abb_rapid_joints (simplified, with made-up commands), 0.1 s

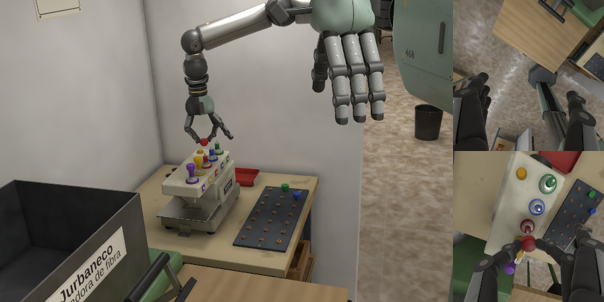R joints 91 55 -110 60 -74 10 -85, 562 -539 276, -2 0 -100, -100 -2 2, 19, tips 0 -19 144, 23 80 144, 0 18 146, -23 86 142. L joints -17 140 38 112 -78 47 -128, 442 300 624, 0 0 -100, 0 -100 0, 126, tips 0 76 145, 23 -74 147, 0 -74 147, -23 -74 147. Torso joints 922. Base. Camera 678 895 803, -12 -92 -37, -99 16 -7
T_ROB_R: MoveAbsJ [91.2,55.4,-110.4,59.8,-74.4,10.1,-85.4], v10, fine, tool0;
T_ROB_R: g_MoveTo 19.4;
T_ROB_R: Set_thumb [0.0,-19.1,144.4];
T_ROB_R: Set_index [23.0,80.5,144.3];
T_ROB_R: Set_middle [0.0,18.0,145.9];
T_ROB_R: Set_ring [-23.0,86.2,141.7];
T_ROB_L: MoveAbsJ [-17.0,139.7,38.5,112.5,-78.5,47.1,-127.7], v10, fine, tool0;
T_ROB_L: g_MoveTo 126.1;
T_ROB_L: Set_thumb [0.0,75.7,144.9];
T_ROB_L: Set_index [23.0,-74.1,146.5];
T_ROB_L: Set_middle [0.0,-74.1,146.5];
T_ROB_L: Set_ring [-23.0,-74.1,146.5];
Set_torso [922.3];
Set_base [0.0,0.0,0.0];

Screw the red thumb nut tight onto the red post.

T_ROB_R: MoveAbsJ [90.5,55.1,-110.4,59.2,-73.8,10.2,-85.6], v30, fine, tool0;
T_ROB_R: g_MoveTo 4.7;
T_ROB_R: Set_thumb [0.0,-3.8,138.4];
T_ROB_R: Set_index [23.0,80.2,144.5];
T_ROB_R: Set_middle [0.0,-3.9,136.9];
T_ROB_R: Set_ring [-23.0,86.5,141.6];
T_ROB_L: MoveAbsJ [-17.0,139.7,38.4,112.4,-78.5,47.1,-127.7], v10, fine, tool0;
